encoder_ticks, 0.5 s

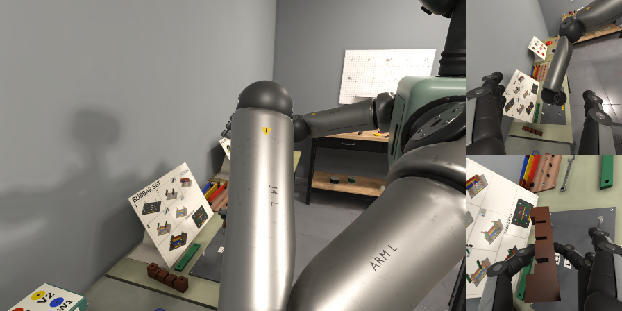R joints 76 10 -117 79 -81 -53 -22, 621 -182 979, 59 -47 -66, -81 -37 -46, 23, tips 0 -21 144, 23 78 145, 0 20 146, -23 79 145. L joints 42 52 -14 144 -65 0 162, 434 49 1381, 37 -85 -37, -88 -21 -42, 126, tips 0 76 145, 23 -74 147, 0 -74 147, -23 -74 147. Torso joints 933. Base. Camera 196 652 1548, 42 -85 -31, -89 -45 1
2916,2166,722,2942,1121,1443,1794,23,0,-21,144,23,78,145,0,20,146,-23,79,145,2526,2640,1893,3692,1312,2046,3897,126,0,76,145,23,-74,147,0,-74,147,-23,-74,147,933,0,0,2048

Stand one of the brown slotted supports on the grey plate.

2881,2306,846,3040,1236,1408,2091,8,0,9,128,23,79,145,0,-25,117,-23,78,145,2527,2640,1893,3693,1311,2046,3898,126,0,76,145,23,-74,147,0,-74,147,-23,-74,147,933,0,0,2048
